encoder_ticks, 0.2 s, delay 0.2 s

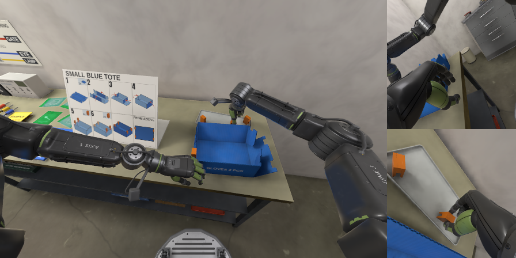R joints 77 31 -79 76 50 -81 47, 614 -207 42, -17 -19 -97, 98 -10 -15, 8, tips 15 29 125, 16 60 126, 7 44 74, -10 40 66, -21 39 60. L joints 94 45 -124 126 -31 6 101, 305 -1 43, -1 -42 -91, 1 91 -42, 31, tips 15 -24 124, 21 -69 125, 4 -70 125, -13 -70 121, -27 -72 109. Torso joints 369. Base. Head 0 46. Camera 104 0 519, 70 0 -72, 0 -100 0
2923,2398,1152,2914,2613,1130,2584,8,15,29,125,16,60,126,7,44,74,-10,40,66,-21,39,60,3122,2558,632,3482,1699,2117,3196,31,15,-24,124,21,-69,125,4,-70,125,-13,-70,121,-27,-72,109,369,0,0,2048,2048,2569

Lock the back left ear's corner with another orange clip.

2932,2399,1157,2918,2619,1119,2581,0,18,59,112,21,31,112,7,44,71,-10,40,63,-21,39,56,3122,2558,632,3482,1699,2117,3196,31,15,-24,124,21,-70,125,4,-70,125,-12,-69,121,-27,-72,109,369,0,0,2048,2048,2569
